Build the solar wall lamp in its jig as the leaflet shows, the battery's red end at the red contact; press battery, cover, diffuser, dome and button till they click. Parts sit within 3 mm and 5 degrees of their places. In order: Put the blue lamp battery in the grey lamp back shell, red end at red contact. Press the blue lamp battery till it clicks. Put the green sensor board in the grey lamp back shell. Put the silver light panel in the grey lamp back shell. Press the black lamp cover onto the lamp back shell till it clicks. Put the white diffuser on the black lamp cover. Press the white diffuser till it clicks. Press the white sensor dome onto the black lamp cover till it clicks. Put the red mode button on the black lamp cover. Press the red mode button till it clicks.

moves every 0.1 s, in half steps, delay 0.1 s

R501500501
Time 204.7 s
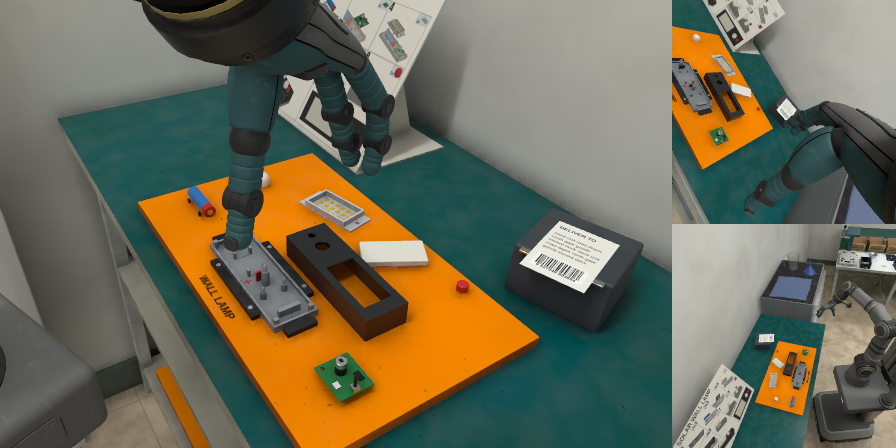C535 R492544319500600500561500579081t513490603i518589604m503590605e406503325

R501504501
R501516501e500516500
R501534501e500534500
R501552501e500550500
R501562501e499554499
R501560501e499554499
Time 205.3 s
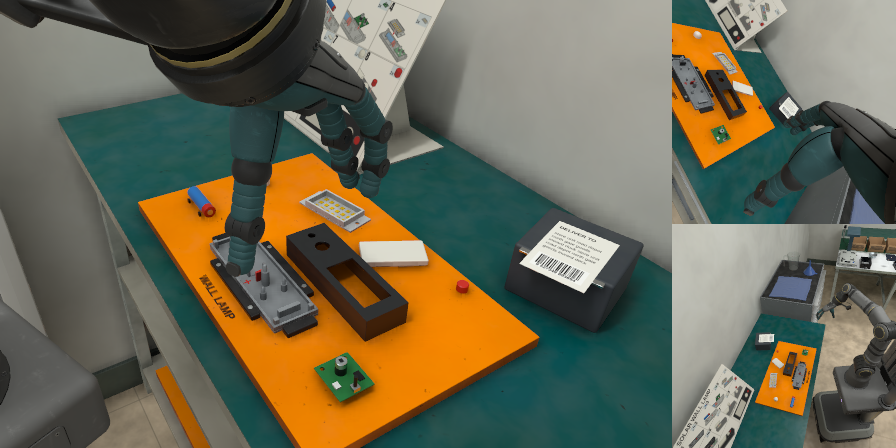C535 R492551319500600500561500579081t513490603i518589604m503590605e406510325

R501556501e500552500
R501552501e500552500
R501550501e500552500
R501552501e500552500
R500548503e500552500
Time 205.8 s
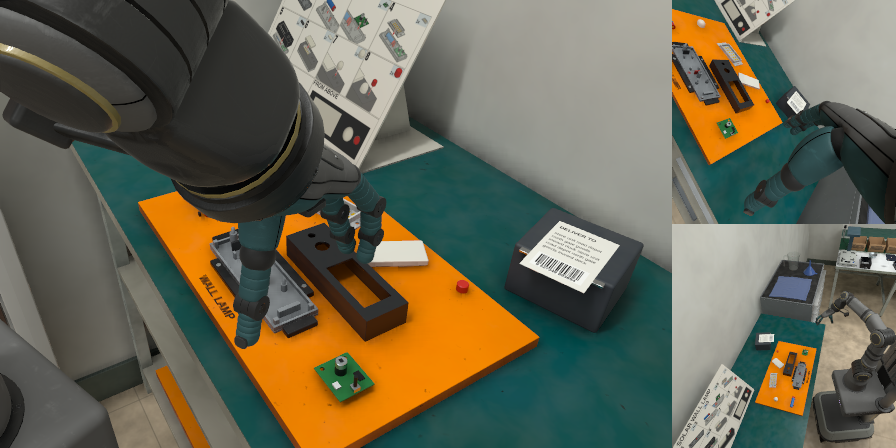C535 R492562319500600500561500579081t513490603i518589604m503590605e406519325

R500538503e501552501
R501522501
hold
hold
hold
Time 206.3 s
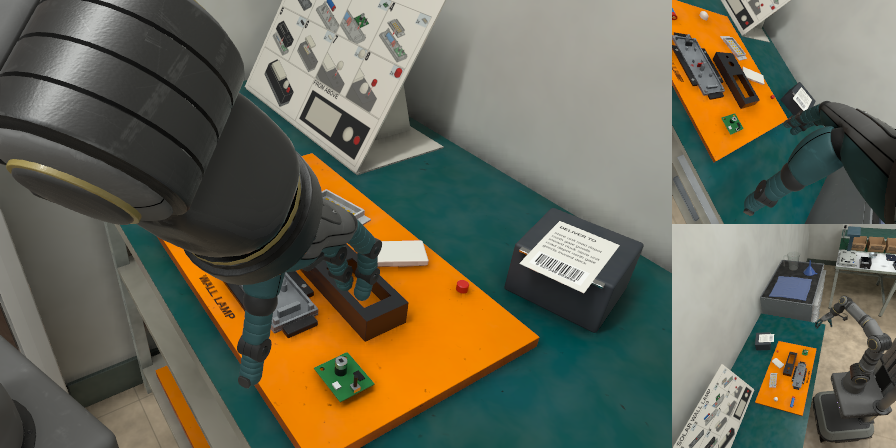C535 R492569319500600500561500579081t513490603i518589604m503590605e406528325

hold
R493508523t500502501i500498501m500498500
R483516546t500507501i500493501m500492500
R472524577500504500500t500511501i500489501m500488500
R463530596500506500500t500513500i500488500m500488500
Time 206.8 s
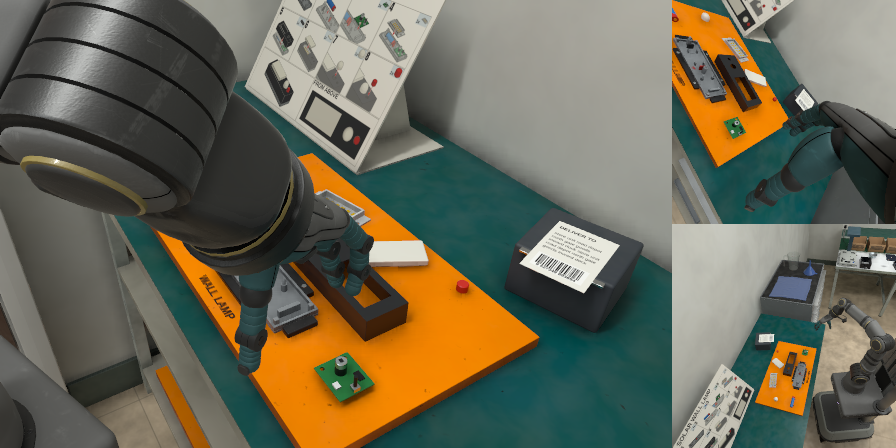C535 R489572325500600500561500579074t513496605i518582606m503583605e400529321

R458534610500510500500t500512500i500489500m500488500
R457536614500510500500t500512500i500489500m500488500
R457538617500510500500t500503500i500499500m500498500
R457538617500510500500t500513499i500493499m500497499
R457540617500510500500t500502500i500498500m500498500
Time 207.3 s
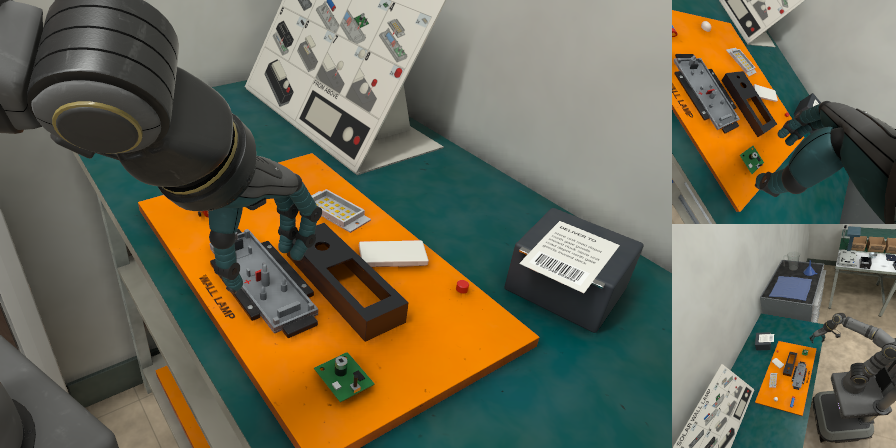C535 R480579350500600499567500574048t513510604i518570605m503571605e388532318

R456540616501512501500t500504500i500495500m500495500
R456540616501512501500i500497500m500495500
R456540616501510501500t501512498i500492499
R457542614500510500500t500501500i500499500
R459542616503510500500t500498500
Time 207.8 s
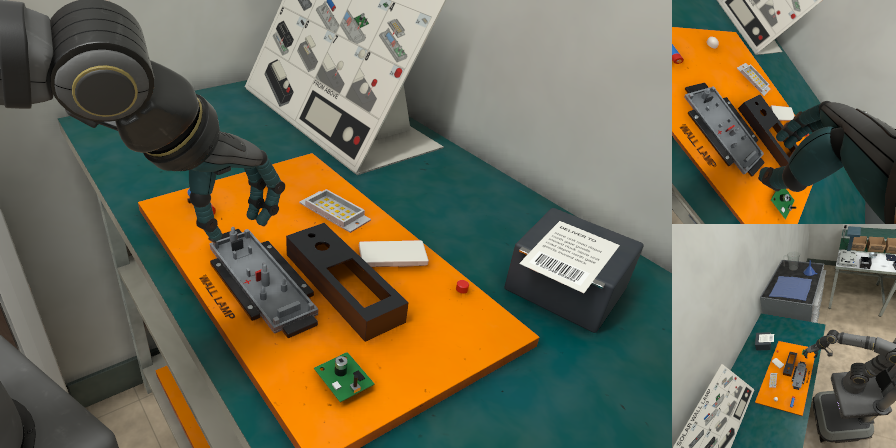C535 R472587373500600499573501569033t513518604i518562605m503565605e384533320

R459542616503510500500
R456542616503510500500
R456542616501510501500
R457544614501512501500
R459544616501512501500
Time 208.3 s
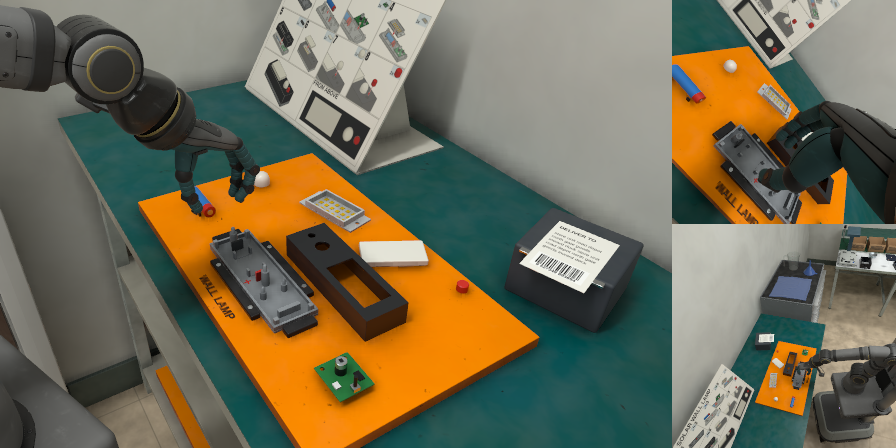C535 R462597398500600499578500563038t513514604i518565605m503565605e387531328

R460546614500510500500
R460546611500510500500
R462546603501510501500
R466542590501508501500
R473534578504506501500
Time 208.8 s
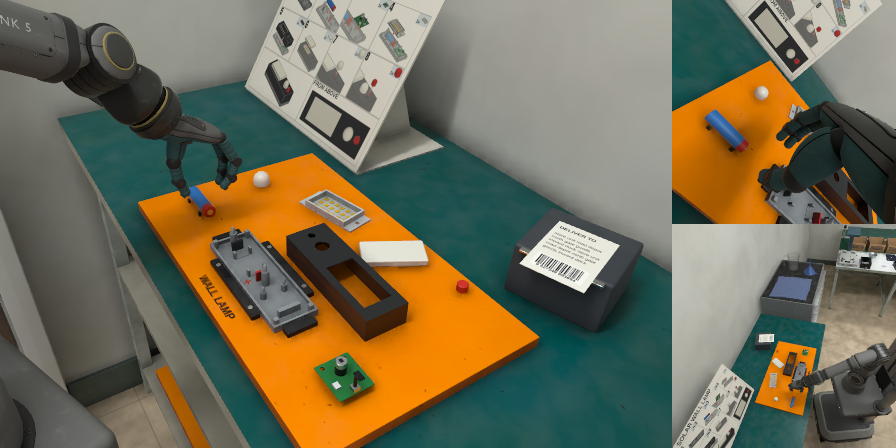C535 R453607421500600498583501556038t513514604i518565605m503565605e398528341

R484526560506504500500
R490524545
R494518524
hold
hold
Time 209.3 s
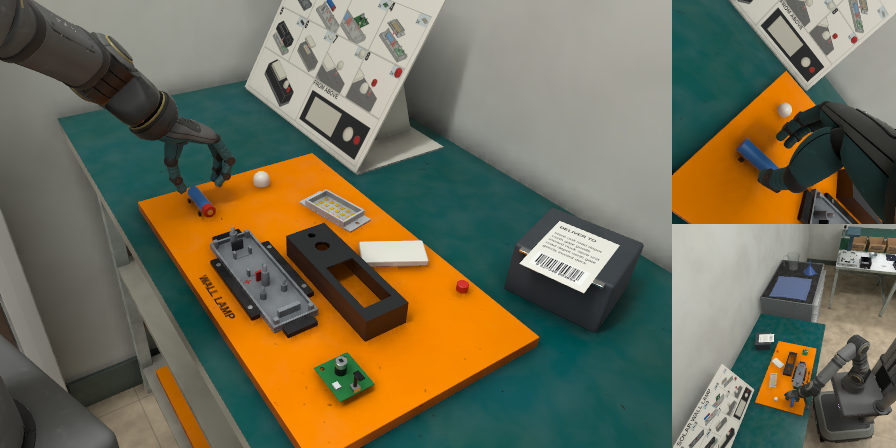C535 R450613432500600500584500554038t513514604i518565605m503565605e422530346

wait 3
R503500500
hold
hold
R501518499t500505500i500495500m500496500
R501536499
R501540499i500495500m500496500
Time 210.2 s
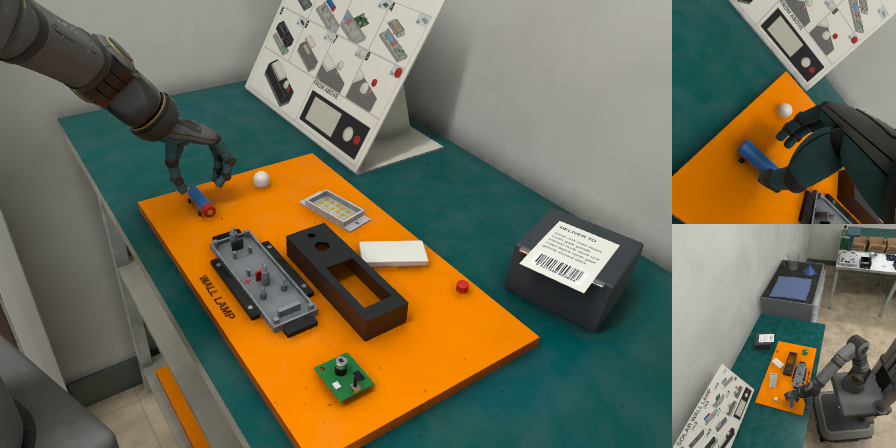C535 R450614432500600500584500554034t513516604i518563605m503563605e424531347

R500530500t500504500i500495500m500496500
R500516500t500503500i500495500m500496500
Rt500503500i500495500m500496500
Rt500504500i500495500m500496500
Ri500495500m500496500
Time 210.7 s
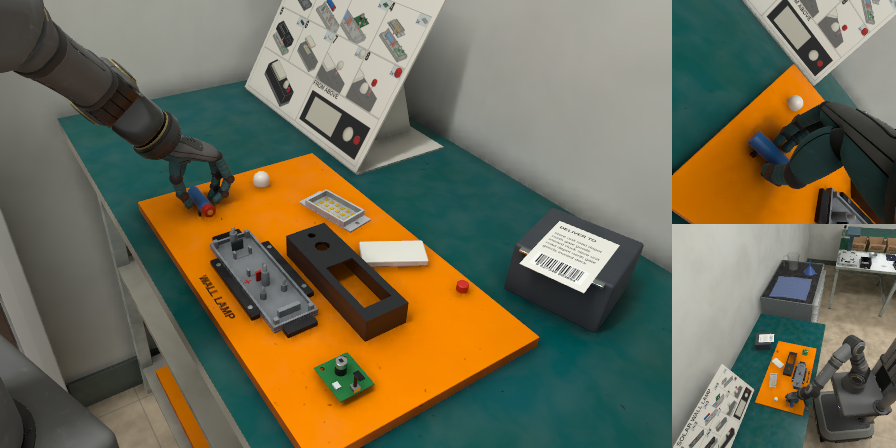C535 R450620432500600500584500554023t513521604i518555605m504557605e426532348

Rt500504500i500495500m500496500
Rt500504500i500495500m500496500
Rt500499500i500499500m500496500
Rm500496500
Rm500495500
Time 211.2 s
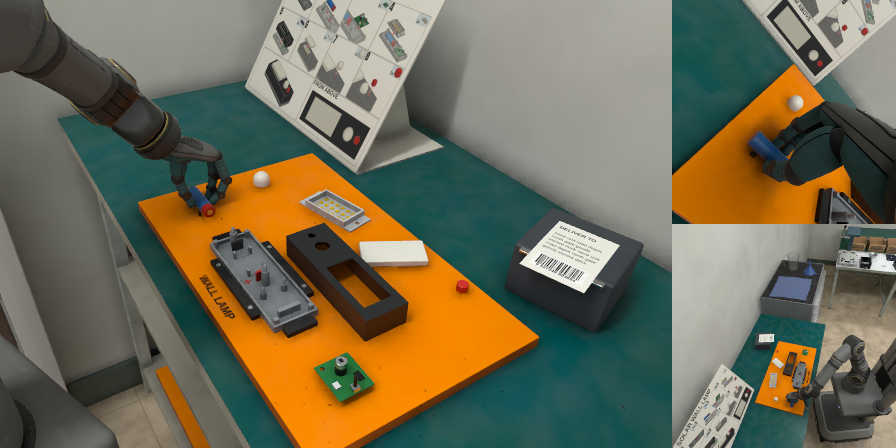C535 R450619432500600500584500554016t513523605i518551606m504551605e426532348

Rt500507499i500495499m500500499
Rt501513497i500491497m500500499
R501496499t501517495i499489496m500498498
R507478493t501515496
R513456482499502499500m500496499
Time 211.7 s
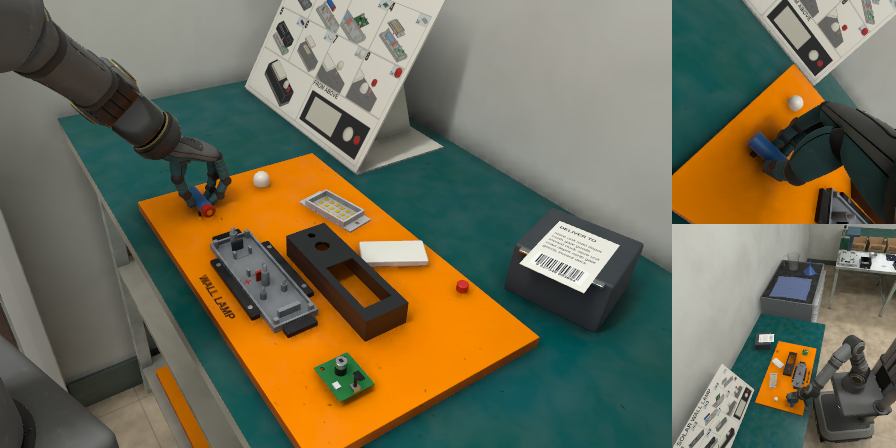C535 R450619432500600500584500554013t513524604i518550605m503551605e426532348

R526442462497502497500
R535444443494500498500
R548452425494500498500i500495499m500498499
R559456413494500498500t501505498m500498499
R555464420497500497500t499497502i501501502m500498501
